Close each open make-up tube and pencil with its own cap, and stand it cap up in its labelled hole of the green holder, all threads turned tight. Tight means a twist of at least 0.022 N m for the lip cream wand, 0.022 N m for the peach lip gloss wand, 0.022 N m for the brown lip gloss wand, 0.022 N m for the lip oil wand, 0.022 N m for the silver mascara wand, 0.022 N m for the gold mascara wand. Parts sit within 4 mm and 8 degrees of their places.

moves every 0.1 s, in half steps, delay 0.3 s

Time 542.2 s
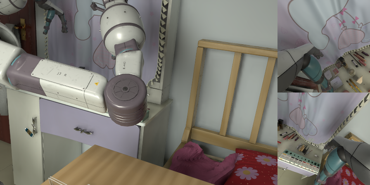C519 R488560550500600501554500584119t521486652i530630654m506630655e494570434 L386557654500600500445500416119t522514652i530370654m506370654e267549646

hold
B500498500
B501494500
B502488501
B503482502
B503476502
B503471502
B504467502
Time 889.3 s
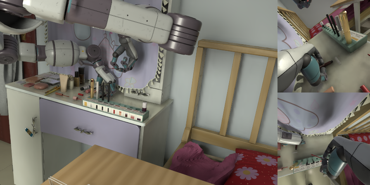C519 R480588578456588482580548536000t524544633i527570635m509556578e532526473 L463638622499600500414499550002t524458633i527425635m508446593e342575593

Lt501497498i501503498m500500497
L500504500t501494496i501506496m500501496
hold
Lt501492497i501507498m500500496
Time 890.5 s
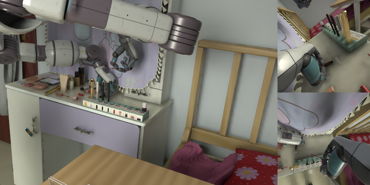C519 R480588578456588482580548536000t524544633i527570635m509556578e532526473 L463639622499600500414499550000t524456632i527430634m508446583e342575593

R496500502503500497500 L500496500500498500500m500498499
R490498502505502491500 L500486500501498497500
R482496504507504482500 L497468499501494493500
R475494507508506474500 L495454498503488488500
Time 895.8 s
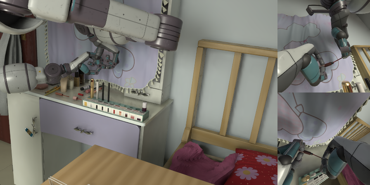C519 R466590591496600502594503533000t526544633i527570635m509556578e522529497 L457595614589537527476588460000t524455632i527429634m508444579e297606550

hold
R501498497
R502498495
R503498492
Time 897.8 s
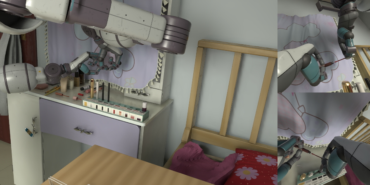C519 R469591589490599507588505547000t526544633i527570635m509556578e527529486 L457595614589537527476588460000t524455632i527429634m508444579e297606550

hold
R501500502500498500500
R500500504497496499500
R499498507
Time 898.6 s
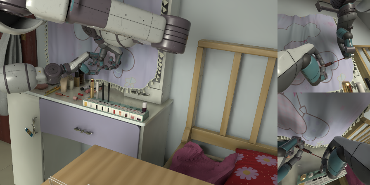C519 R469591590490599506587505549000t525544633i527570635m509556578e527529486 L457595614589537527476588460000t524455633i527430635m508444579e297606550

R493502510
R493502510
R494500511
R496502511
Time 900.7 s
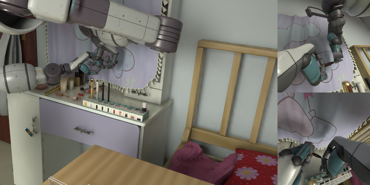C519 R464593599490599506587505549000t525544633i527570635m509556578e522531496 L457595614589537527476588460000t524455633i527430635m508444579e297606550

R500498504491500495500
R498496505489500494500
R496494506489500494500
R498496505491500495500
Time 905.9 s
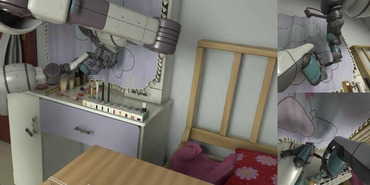C519 R464593600491599505587506549000t525544633i528570635m509556578e521532497 L457595614589537527476588460000t525455633i527430635m508444579e297606550

R499500503499500498500
R497500503497502497500
R497500503497504497500
R498502505
R498502505
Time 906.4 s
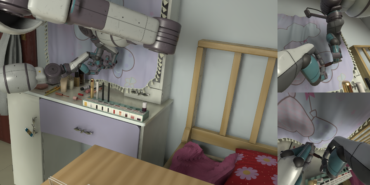C519 R464593600491600505587506548000t525544633i528570635m509556578e521532497 L457595614589537527476588460000t525455633i527430635m508444579e297606550

R497502503
R497500503
R497502503
hold
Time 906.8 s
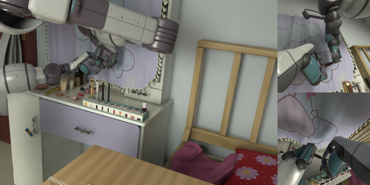C519 R463593601492600503588505547000t524544633i528569635m509556578e520532500 L457595614589537527476588460000t525455633i527430635m508444579e297606550

hold
hold
Rt501506498i501493497
R498500501500502500500t500502499i500498499
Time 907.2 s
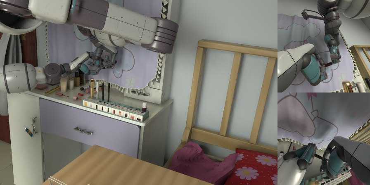C519 R463593602492600503588505547000t524544633i528570635m509556578e519533500 L457595614589537527476588460000t524455633i527430635m508444579e297606550

Rt500499500i500501500
R499500503500498500500
Rt500499500
Rt500499500i500501500
Rt501497500i500503500
Rt501493500i499509499m500499504
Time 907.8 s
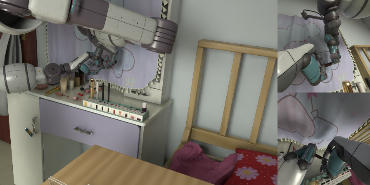C519 R463593602492600503588505546001t524542633i527571636m509556578e519533501 L457595614589537527476588460000t524455633i527430635m508444579e297606551

R500494500t500491500i498513499m500500507
R501486497t499494500i498508500m500500507
R505474496503498501500t499498500i499503500m500500508 L498502501
R506468493505494502500m500500507e515480480
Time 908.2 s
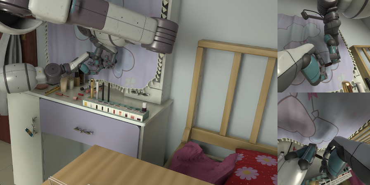C519 R463593602492600503588505547005t525539633i527575636m509556579e519533500 L457595614589537527476588460000t525455633i527430635m508444579e297606550

R511466484512484503500i500499500m500499506 L499500498497500499500
R516464473524472505500 L502498495494500496500
R522466460536460506500 L507500486486498493500
R526462456544452507500m500500501 L511496480480498489500
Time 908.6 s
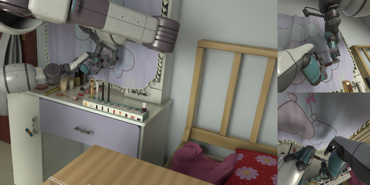C519 R463589602492600505587505549014t524534633i526583635m509555589e521531499 L457595614589537527476588460000t525455633i527430635m508444579e297605551

R525464454550450504500e547494326 L515494474476498486500
R524466456553450501500 L513492475475498487500e542540422
R520474461554450498500 L513494475472498486500e544538421
R521478462555452495500 L513492475472500486500e525522454
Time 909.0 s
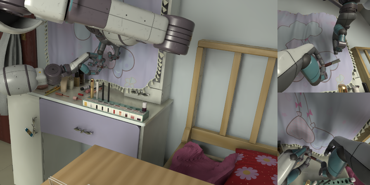C519 R467582596486596523573495569014t524534633i526582635m509554592e530529476 L458595612590535525480586452000t525455633i527430635m508444579e300609545

R518486466553458492500 L515492474475500487500e507502495
R513494470548464490500 L515494474473500488500e495494513
R508500479536474493500 L513494475473500488500e496494515
R505502487523482497500 L513494475471500489500
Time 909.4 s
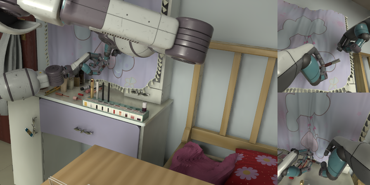C519 R470576591477586545549470582013t524534633i526582635m509554593e535528445 L461593608593531520487578439000t525455633i527430635m508444579e307615532

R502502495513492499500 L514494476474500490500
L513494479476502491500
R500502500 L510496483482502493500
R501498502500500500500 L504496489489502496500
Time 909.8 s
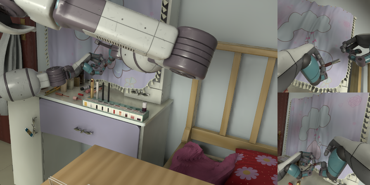C519 R472573586469572563528444578013t524534633i526582635m509554593e533534429 L464591601596525514494564424000t525455633i527430635m508444579e306614535

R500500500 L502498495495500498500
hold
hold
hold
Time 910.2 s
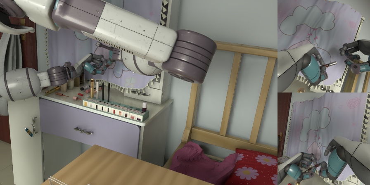C519 R473573586469570564527442577013t524534633i526582635m509554593e532535428 L466590597597522509496554416000t525455634i527430635m508444579e306614535

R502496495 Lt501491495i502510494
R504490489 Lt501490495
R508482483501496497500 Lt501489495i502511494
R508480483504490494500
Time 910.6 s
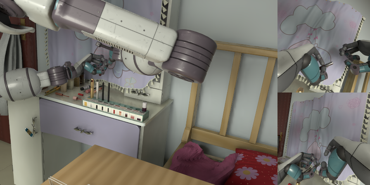C519 R473573586469570564527442577013t524534633i526582635m509554593e532535428 L466590597597522509496553415000t525455634i527430635m508444579e307614535

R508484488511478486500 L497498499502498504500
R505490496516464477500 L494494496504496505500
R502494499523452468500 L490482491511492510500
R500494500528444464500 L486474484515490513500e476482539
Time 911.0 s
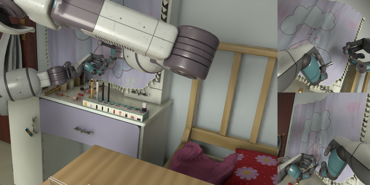C519 R474570583468570564522440577013t524534633i526582635m509554593e532532425 L466590597597522510496553415000t525455634i527430635m508444579e307614535

R500498496529442463500 L483466481517488519500e474476551
R500496496531442462500 L480466480518488521500e479476546
R499494498534442463500 L482464479519488522500e486478541
R499494498534442463500 L482466479517488523500e490480537
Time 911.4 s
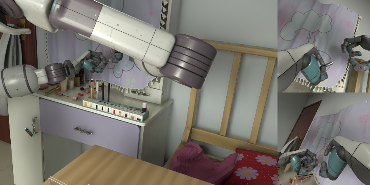C519 R474568582462567564482427566013t524534633i526582635m509554593e531537423 L464586595594528517497559420000t525455634i527430635m508444579e304612540

R497496499536442462500 L483466481517488523500e494480536
R498496501536444462500 L482464479517490523500e498482534
R496496500538444463500 L483466481516490521500e501484532
R494496501538446463500 L484470483513492520500e506488528
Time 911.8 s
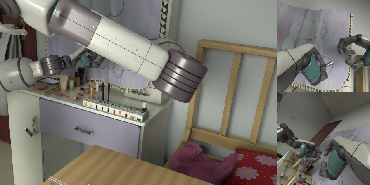C519 R473567581455564563442426534013t524534633i526582635m509554593e528548429 L459580592587540529494568427000t525455634i527430635m508444579e300608548

R494494501540446462500 L490476487509494516500e507492521
R494496501540446462500 L494486492507496510500
R494496501543448463500 L498492495504498505500
R492498501543450463500 L499498498501500502500
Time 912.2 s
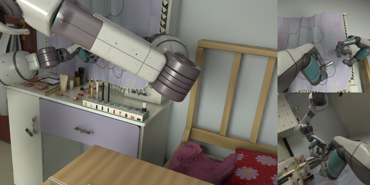C519 R472566581448559561420441489013t524534633i526582635m509554593e527552442 L456574589578548539488574434000t525455634i527430635m508444579e300605554

R492498501545450463500
R492498501545450463500
R492498501547450464500
R491498500550452465500
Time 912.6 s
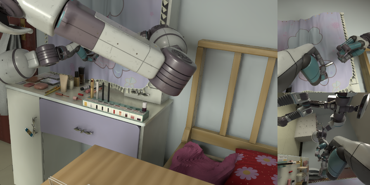C519 R471566580442555560419467451013t524534633i526582635m509554593e526552455 L455573588576550541486575435000t525455634i527430635m508444579e301604556

R491500500551454467500
R491500500551456467500
R492502501551456467500e505484511
R492502501553458466500
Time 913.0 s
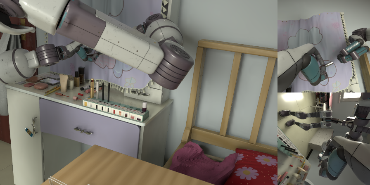C519 R469565580434550556441513420013t524534633i526582635m509554593e526550464 L455573588576550541486575435000t525455634i527430635m508444579e301604556

R492502501553458468500
R492504501556460469500
R492504501557462470500
R492506501557462470500 L500500500
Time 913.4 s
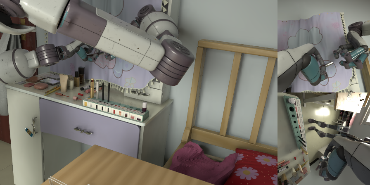C519 R467566580429546553470549418013t524534633i526582635m509554593e527548466 L455573588576550541486575435000t525455634i527430635m508444579e301604556

R492504501555464471500 Lt500490495
R493504503550470475500
R495504502538478483500
R496502502526486489500
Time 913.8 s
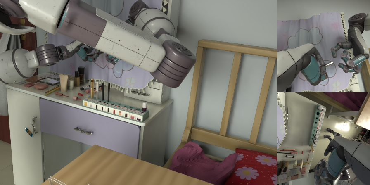C519 R465566581423540549508583445013t524534633i526582635m509554593e527548462 L455572588576550541486575435000t525455634i527430635m508444579e301604556

R498502501513494494500
hold
hold
hold
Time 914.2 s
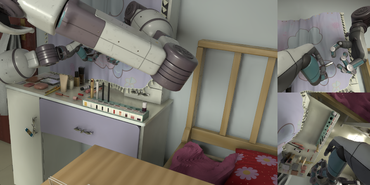C519 R464567581420537547525592469013t524534633i526582635m509554593e527549457 L455573588576550541486575435000t525455634i527430635m508444579e301604556

R495502502
R490504507498498501500
R480506513498496501500
R475508518
R476510515499498498500
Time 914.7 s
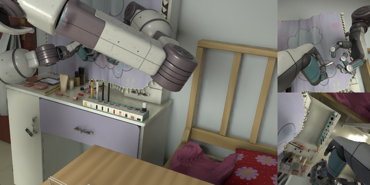C519 R463567581420537547525592469013t524534633i526582635m509554593e527549457 L455573588576550541486575435000t525455634i527430635m508444579e301604556

R484508509
hold
R498502501
hold
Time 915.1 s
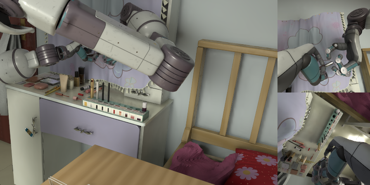C519 R459569584419538545526592469013t524534633i526582635m509554593e526551461 L455573588576550541486575435000t525455634i527430635m508444579e301604556

hold
Rt500501500i500498500
R500500500502498499500t500505500i500495500
hold
R500500500498500501500i500495500
Ri500495500
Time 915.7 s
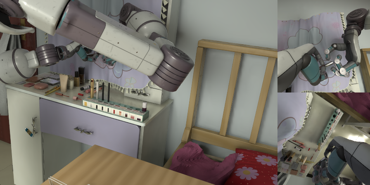C519 R458569584419538545526591469013t524534633i526582635m509554593e526551462 L455573588576550541486575435000t525455634i527430635m508444579e301604556

Ri500495500
Rt500501500i500495500
Rt500503500i500499500
Rt500504500i500501500
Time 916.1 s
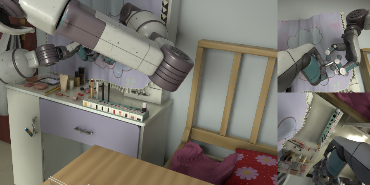C519 R458569584419538545526591469006t524539633i526577635m509554593e526551462 L455573588576550541486575435000t525455634i527430635m508444579e301604556

R500498500498502501500t500505500
R500498500490504507500t500504500
R498500501478508514500t501500499i501497499
R499500503461516521500t501503498i501493497m500500497
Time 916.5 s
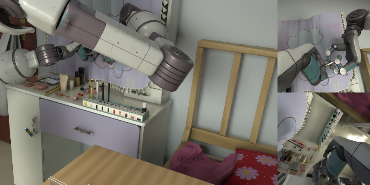C519 R458569584419538545526591469002t524542633i527574636m509554593e526551462 L455572588576550541486575435000t525455634i527430635m508444579e301604556

R499500503448520530500t501506496i501490495m500499496
R500498504434526538500t501508496
R500498504424530545500t501508496i501492496m500500496
R500496504418532547500t502508497m500500496
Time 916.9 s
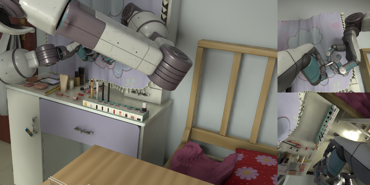C519 R458569584419538545516588455000t524543633i527573635m509554592e525551466 L455573588576550541486575435000t525455634i527430635m508444579e301604556

R502498504418530547500m500500496 Lt499490495i503512493
R502498504418530547500m500500496e483516525
R502500504417532550500
R502500504417532550500m500500496
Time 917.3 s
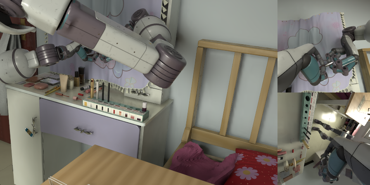C519 R458569585417536543481554418000t523544632i527571634m509554587e522553475 L455573588576550541486575435000t525455634i527430635m508444579e301604556

R502502504417532550500
R502502504419532549500m500501497
R502502504419534549500
R501502502419534549500
